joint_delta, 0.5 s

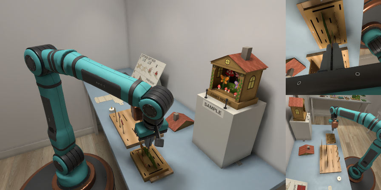R joints 62 -1 104 10 92 -146, 342 -445 123, 3 30 -95, -99 11 0, 2. Camera 65 -889 587, 46 78 -44, 85 -52 -3

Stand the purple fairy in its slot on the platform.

R504513526497459489499
